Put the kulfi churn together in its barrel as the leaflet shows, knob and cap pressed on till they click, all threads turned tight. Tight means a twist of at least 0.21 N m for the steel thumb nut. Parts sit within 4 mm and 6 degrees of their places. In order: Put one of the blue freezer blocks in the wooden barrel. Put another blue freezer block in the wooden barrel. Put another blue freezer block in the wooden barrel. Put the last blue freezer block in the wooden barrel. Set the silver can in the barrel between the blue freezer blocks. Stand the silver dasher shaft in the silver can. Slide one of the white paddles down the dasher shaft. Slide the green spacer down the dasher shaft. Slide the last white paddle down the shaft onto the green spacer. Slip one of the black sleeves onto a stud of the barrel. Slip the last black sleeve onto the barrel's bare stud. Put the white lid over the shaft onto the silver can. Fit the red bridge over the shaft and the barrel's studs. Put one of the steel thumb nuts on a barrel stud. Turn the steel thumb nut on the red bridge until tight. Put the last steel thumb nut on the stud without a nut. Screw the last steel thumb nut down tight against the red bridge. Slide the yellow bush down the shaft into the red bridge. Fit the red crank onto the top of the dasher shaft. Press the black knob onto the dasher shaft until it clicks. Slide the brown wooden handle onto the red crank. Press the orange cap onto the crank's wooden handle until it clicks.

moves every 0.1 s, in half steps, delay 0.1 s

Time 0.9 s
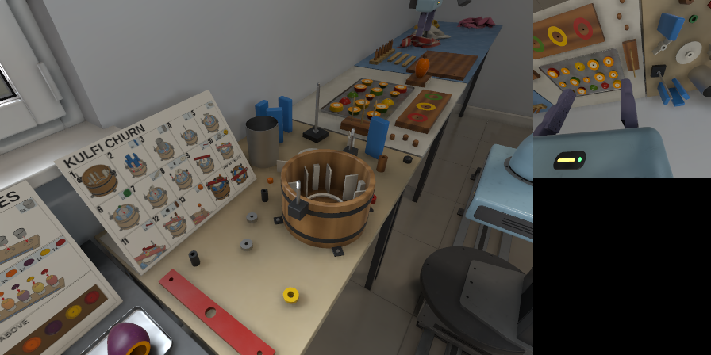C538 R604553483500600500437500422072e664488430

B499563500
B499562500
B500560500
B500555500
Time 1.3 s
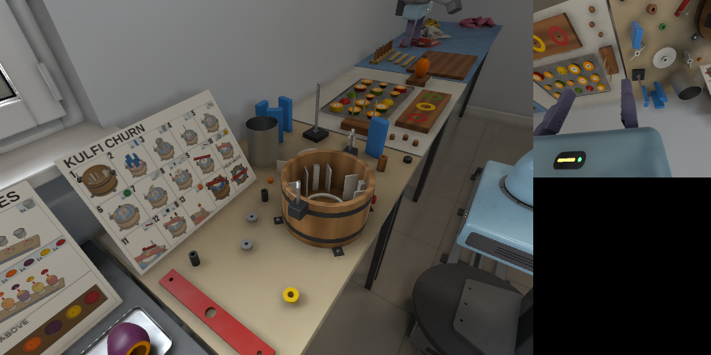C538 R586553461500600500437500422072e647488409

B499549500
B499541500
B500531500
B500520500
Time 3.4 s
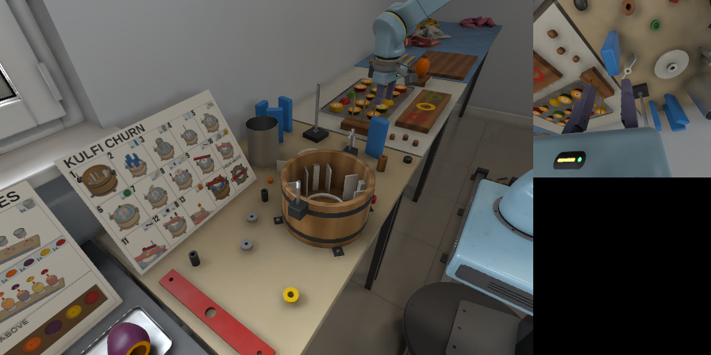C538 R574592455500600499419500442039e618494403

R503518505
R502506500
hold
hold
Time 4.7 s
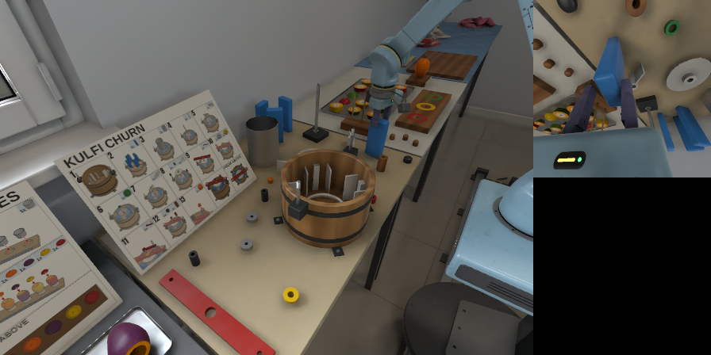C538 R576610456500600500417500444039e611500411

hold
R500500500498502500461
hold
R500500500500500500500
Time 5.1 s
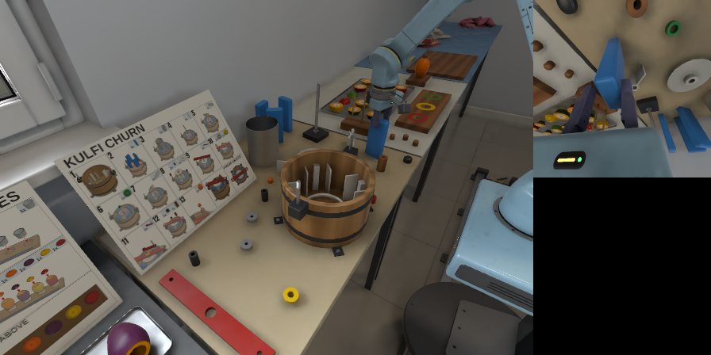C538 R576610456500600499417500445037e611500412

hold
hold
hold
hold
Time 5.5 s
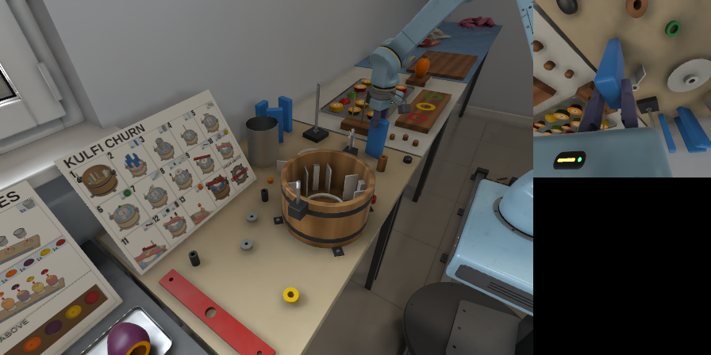C538 R576610456500600500417500444023e611500412

hold
R493480495500506500500
R484460489500518500500
R468444476500540500500
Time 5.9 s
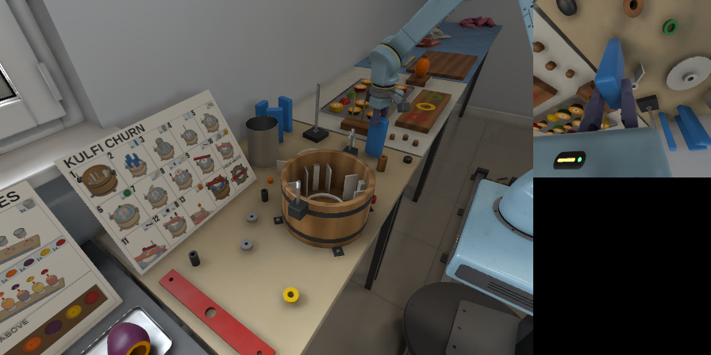C538 R575608455500600500415500447023e611500411

R450436464500560500500
R439432458500570500500
R436434460500572500500
R434436461500574500500
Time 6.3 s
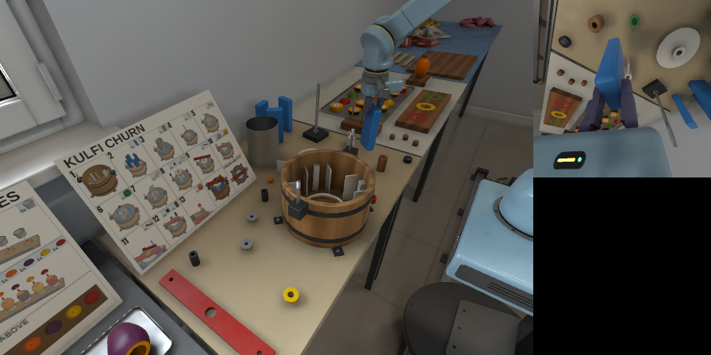C538 R564594448500600500400500490023e610496400

R434436459500574500500
R434438459500574500500
R430440459500574500500
R429448456500572500500
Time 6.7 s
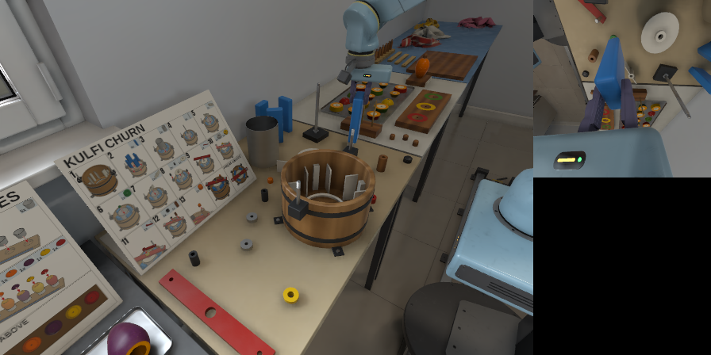C538 R549580439500600500411500545023e607495392

R430454450500574500500
R432464440500574500500
R431474432500574500500
R438490431500568500500
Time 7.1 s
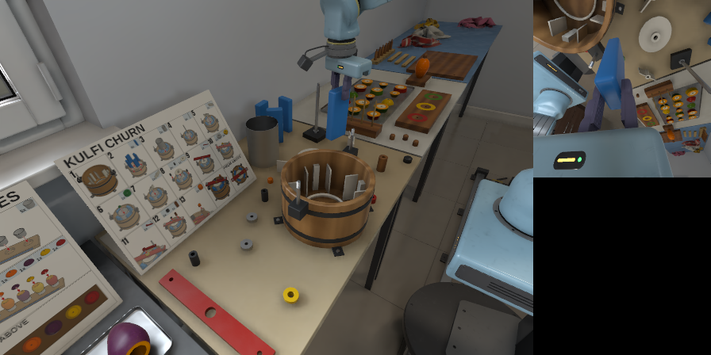C538 R534571427500600500448500586023e601497385

R447500435500562500500
R464506451500544500500
R478506465500526502500
R493504484
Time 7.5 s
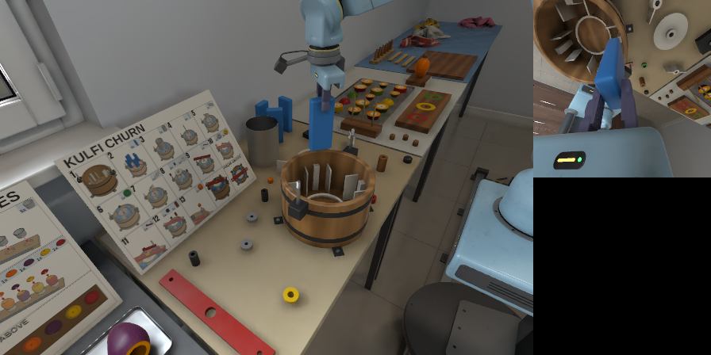C538 R523571414500600500486500599023e594500378

R499500496500502500500
R500500500
hold
hold
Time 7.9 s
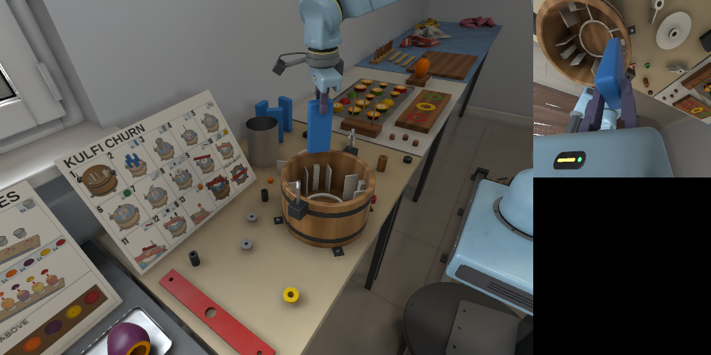C538 R523571413500600500488500599023e594500377

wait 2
R502518498
R503540496
R503554494500502502500
R505556495
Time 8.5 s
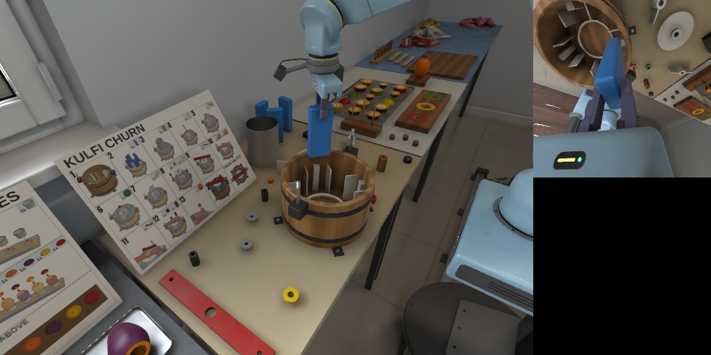C538 R523576413500600500488500599023e593501377

R505546497
R500540498
R500544500
R500552500
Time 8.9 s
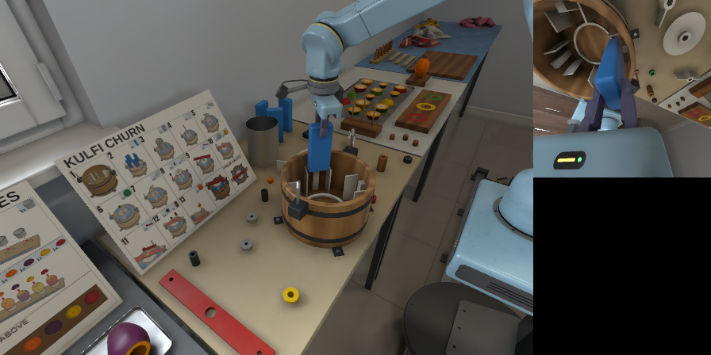C538 R524587412499600500489500599023e590502376

R500558500
R500560498
R502550500
R500536500
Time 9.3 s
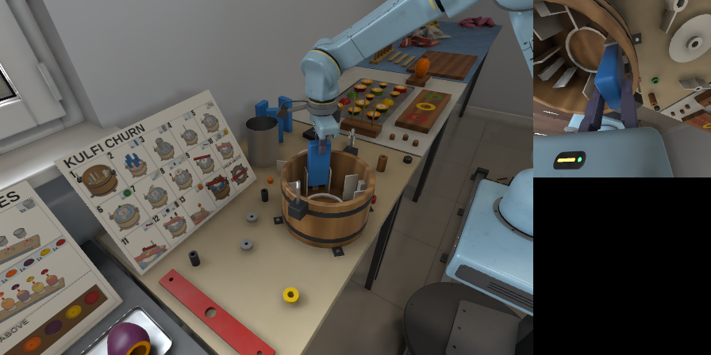C538 R524599412499600500489500599023e585506377

R500528500
R500524500
R500512500
hold
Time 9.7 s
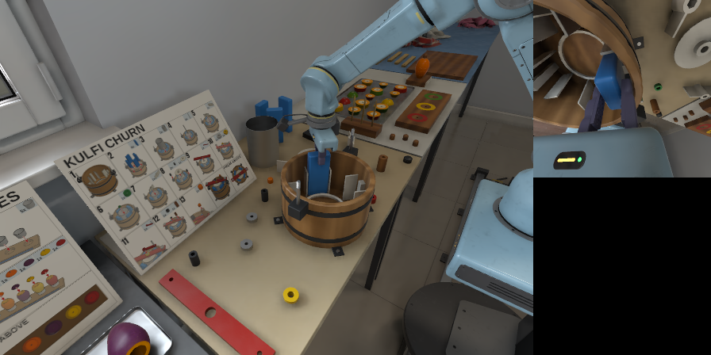C538 R524606412499600500489500599023e582509378

hold
R500502500500500500510
R500502500500500500508
hold
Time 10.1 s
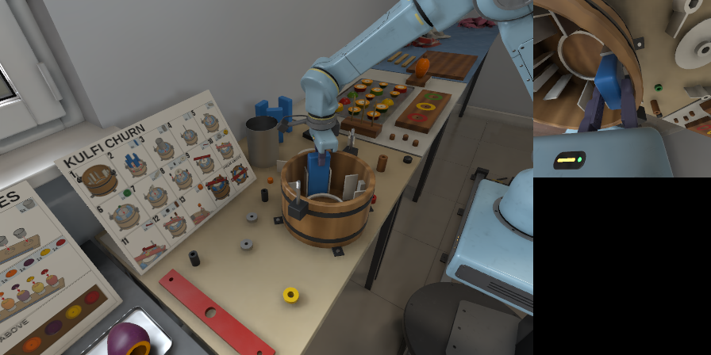C538 R524607412499600500489500599026e582509378

hold
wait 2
R500482502
R499464506
R499450508
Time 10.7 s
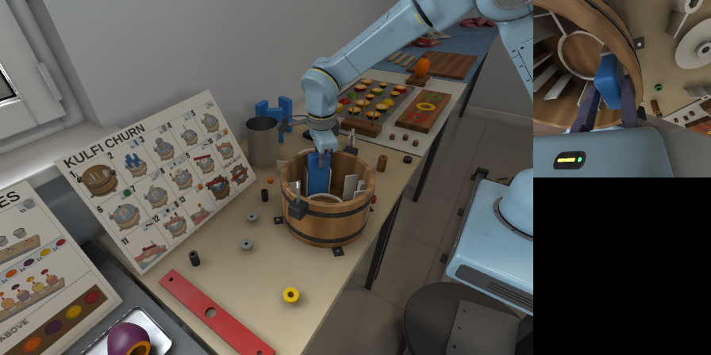C538 R524606412499600500489500599031e582508378

R497450516500500500508
R490460543499502506500
R484474572498504512500
R479490592499504516500
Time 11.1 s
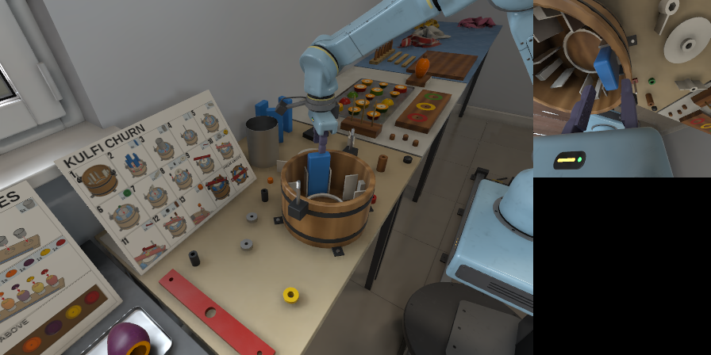C538 R523595417497600500490500599039e586506379

R474498597498504520500
R471504602498506520500
R473506603498506520500
R473508603498506520500
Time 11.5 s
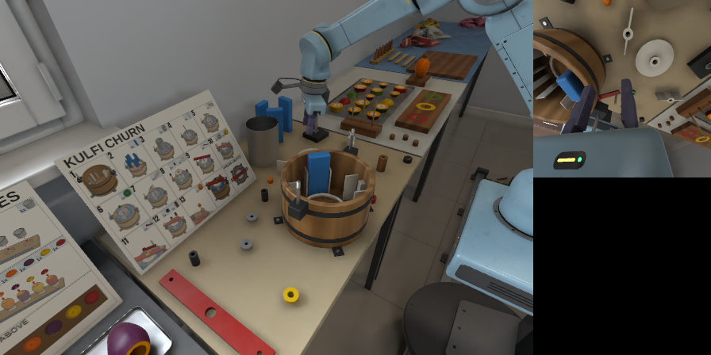C538 R517594438484599499494500600039e583510392

R472508605500506522500
R473508603500504522500
R473506603500504522500
R473506603500506520500
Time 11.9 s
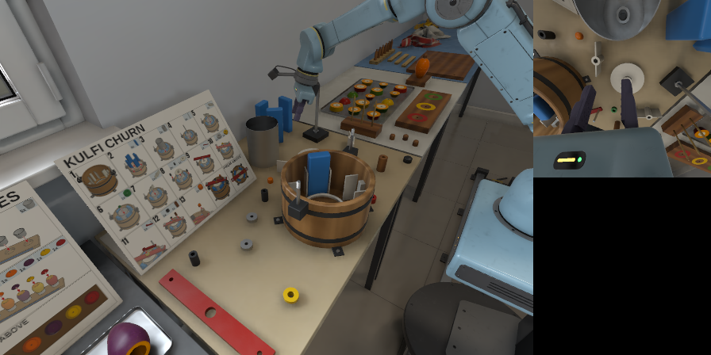C538 R511596460469595499497500600039e581518407

R473504601500506520500
R473502599500506520500
R476502587501504518500
R482502564500502512500
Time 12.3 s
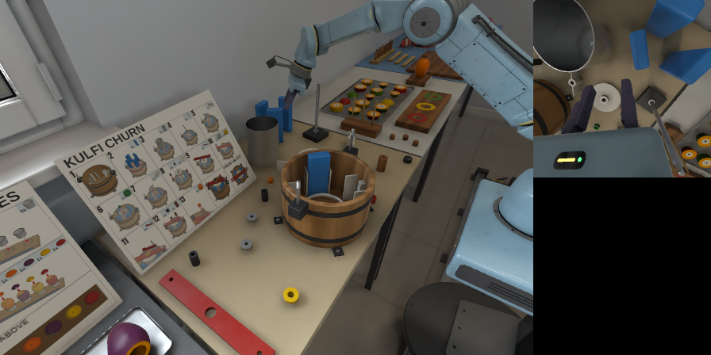C538 R506597483456590500502500600039e580529423

R488502541500502508500
R494500519
R497500506
hold
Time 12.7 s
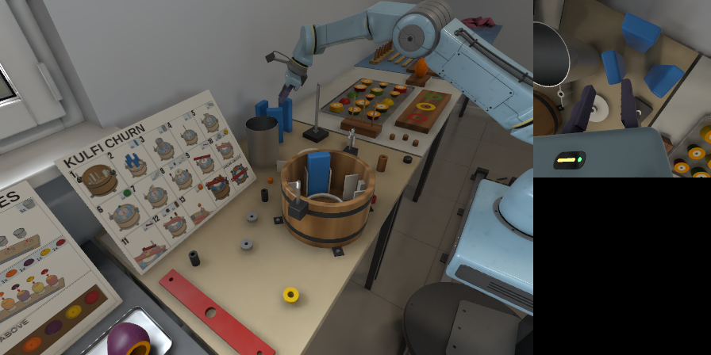C538 R503597492450587501503500600039e580537430

hold
hold
R490522498500498500500
R480542496500496500500
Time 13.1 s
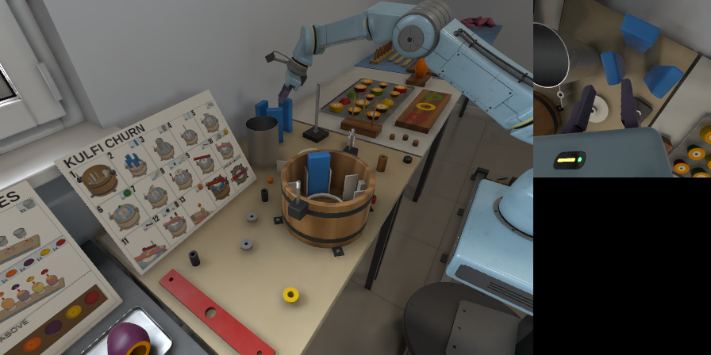C538 R503597493450587501503500600039e580537430

R474552497
R476544498
R480534496
R487522495
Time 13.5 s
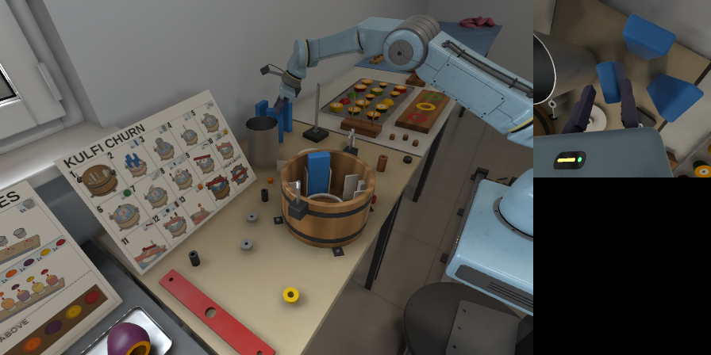C538 R498608492450587501501500600039e576544432

R495510495
hold
hold
R500500500500500500461
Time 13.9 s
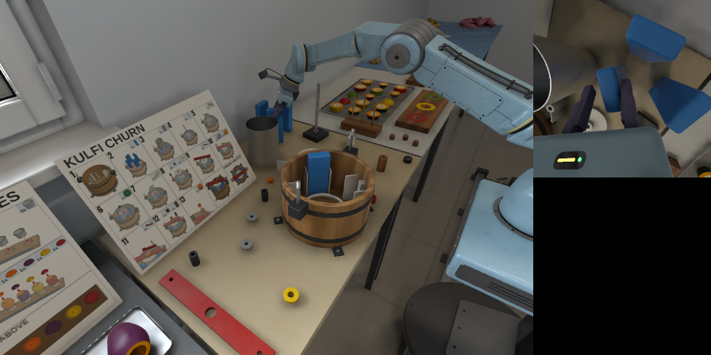C538 R497610491450587501501500600039e575546432

hold
hold
hold
hold
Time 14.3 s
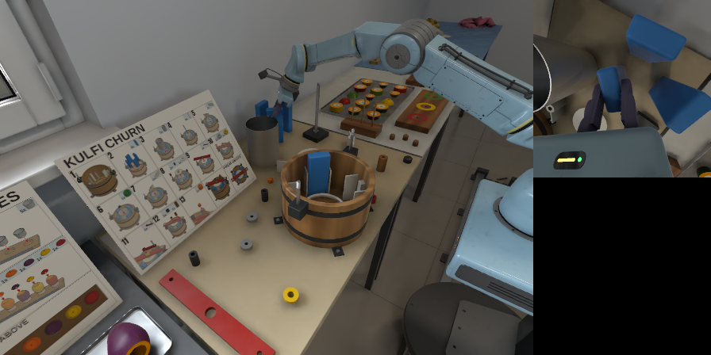C538 R497610491450587501501500600024e575546432

hold
hold
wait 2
R500498502
hold
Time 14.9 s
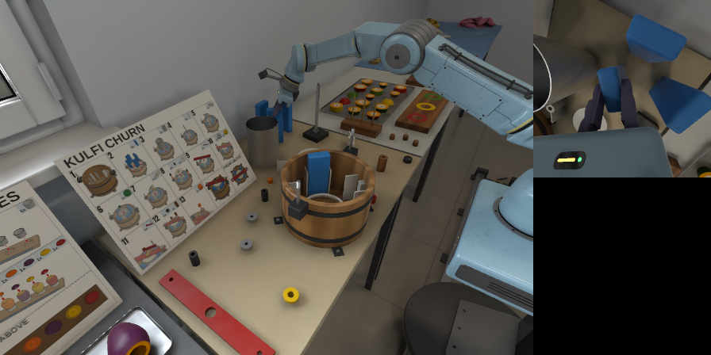C538 R497610491450587500501500600023e575546432

hold
hold
R505480497500496500500
R512458490500490500500
R528434479500476500500
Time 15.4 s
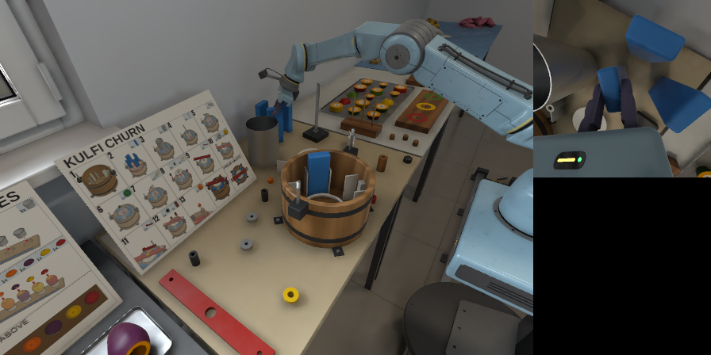C538 R497608491450587500500500600023e575545432

R541422465500464500500
R544418451498458500500e546436494
R538420436498456500500
R526434424500456498500
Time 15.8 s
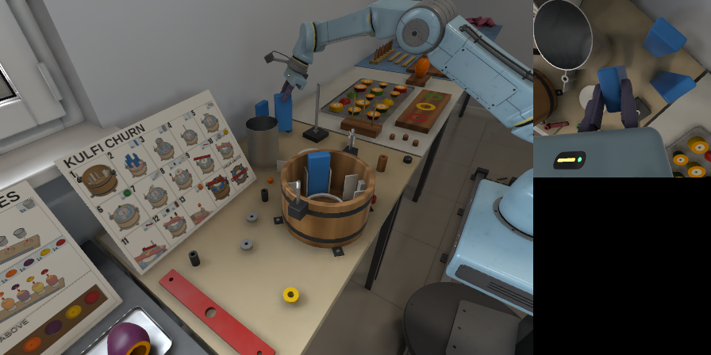C538 R504593484451587488477500597023e583533430

R517444410500456498500
R507456399500456500500
R501462396498456500500
R497468394498456498500
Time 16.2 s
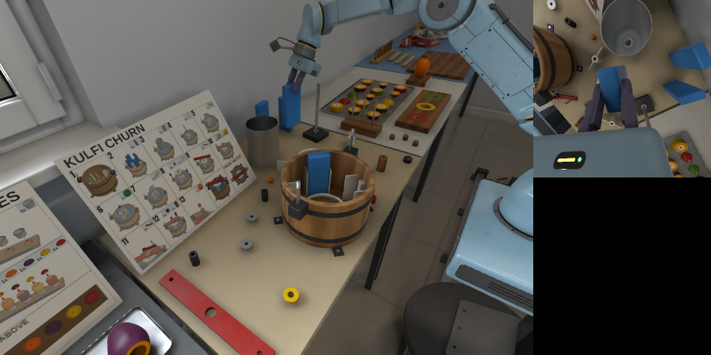C538 R508580466458587474447500585023e588521423

R495472395500456498500
R494474393500454500500
R494476393500456500500
R491480395498456500500
